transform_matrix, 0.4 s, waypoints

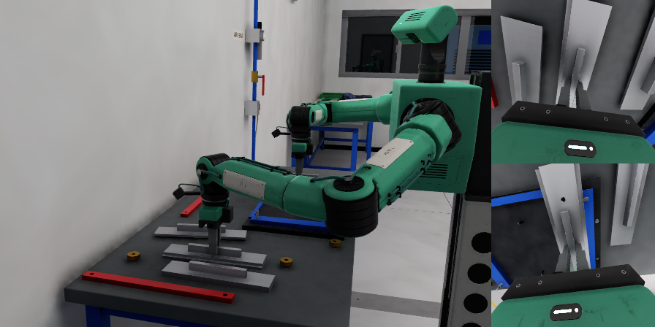R 444 -120 949, 0 0 -100, 2 -100 0, 12. L 585 417 880, 1 0 -100, 0 -100 0, 12. Base. Camera 251 1453 1356, 23 -95 -23, -97 -24 1
right matrix: 1.000 0.020 0.003 0.444 0.020 -1.000 0.003 -0.120 0.003 -0.003 -1.000 0.949; gripper: 0.012
left matrix: 1.000 0.003 0.008 0.585 0.003 -1.000 -0.001 0.417 0.008 0.001 -1.000 0.880; gripper: 0.012
base: 0.000 0.000 0.000

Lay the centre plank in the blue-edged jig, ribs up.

right matrix: 1.000 0.006 0.006 0.350 0.006 -1.000 0.002 0.012 0.006 -0.002 -1.000 0.950; gripper: 0.000
left matrix: 1.000 0.004 0.008 0.585 0.004 -1.000 -0.003 0.418 0.008 0.003 -1.000 0.880; gripper: 0.000
